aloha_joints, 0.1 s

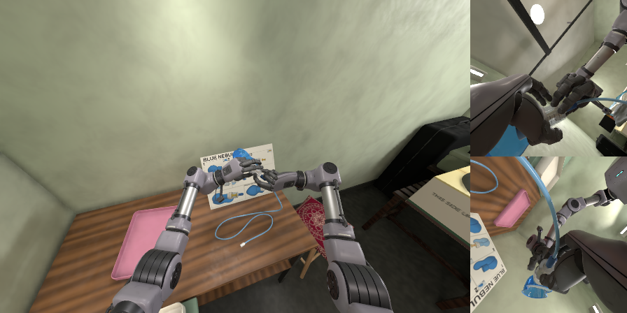R joints 60 4 47 92 -94 -166, 704 -46 327, 58 81 1, -81 58 -5, 27, tips 14 29 124, 23 72 125, 5 71 125, -12 42 56, -28 39 51. L joints 55 -2 45 110 -71 -108, 712 -29 339, 45 -87 -20, 21 33 -92, 55, tips 15 -9 124, 23 -79 125, 5 -79 125, -11 -41 62, -27 -39 56. Torso joints 469. Base. Head 6 40. Camera 245 9 793, 76 8 -64, 10 -99 0
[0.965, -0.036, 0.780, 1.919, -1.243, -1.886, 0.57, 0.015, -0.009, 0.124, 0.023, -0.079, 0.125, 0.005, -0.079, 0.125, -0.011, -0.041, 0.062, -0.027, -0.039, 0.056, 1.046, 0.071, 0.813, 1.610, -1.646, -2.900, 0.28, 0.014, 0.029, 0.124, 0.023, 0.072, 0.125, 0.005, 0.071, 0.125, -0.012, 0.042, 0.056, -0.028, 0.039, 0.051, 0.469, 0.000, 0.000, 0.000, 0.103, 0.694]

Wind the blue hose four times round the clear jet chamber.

[0.966, -0.036, 0.780, 1.919, -1.243, -1.886, 0.69, 0.015, -0.004, 0.124, 0.024, -0.085, 0.126, 0.005, -0.086, 0.125, -0.012, -0.041, 0.065, -0.027, -0.038, 0.059, 1.046, 0.071, 0.813, 1.610, -1.646, -2.901, 0.13, 0.020, 0.070, 0.102, 0.021, 0.049, 0.118, 0.005, 0.048, 0.115, -0.012, 0.042, 0.056, -0.027, 0.039, 0.051, 0.469, 0.000, 0.000, 0.000, 0.101, 0.694]
